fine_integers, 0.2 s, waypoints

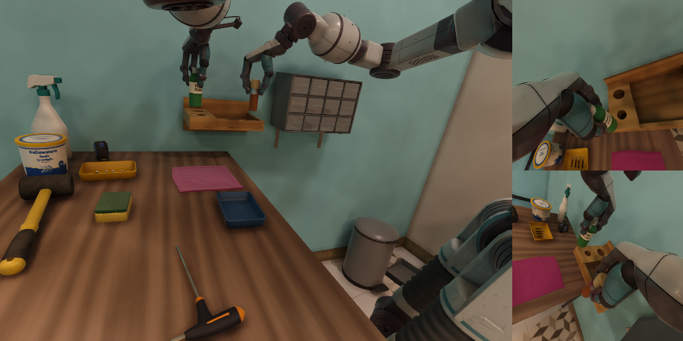R 662 -149 293, 0 1 -100, 99 12 1, 21, tips 21 36 153, 30 80 155, 6 74 155. L 833 -33 299, 0 -1 -100, -96 29 0, 34, tips 22 -27 153, 30 -82 154, 6 -81 154. Base. Camera 143 666 356, 47 -81 -35, -84 -54 11
66231,-14905,29349,-20814,-23496,-146,2075,2118,3557,15278,2979,7976,15451,553,7369,15455,83304,-3255,29858,18652,-25184,135,3416,2202,-2696,15312,3033,-8245,15444,618,-8059,15437,0,0,0

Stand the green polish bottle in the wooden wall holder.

65715,-14607,29321,-20860,-23493,-218,579,2281,5741,14593,2951,6261,14891,634,6722,15207,88803,-10060,29824,21889,-22527,46,1974,2532,-6095,14308,2915,-6122,14747,675,-6927,15005,4,4,-6
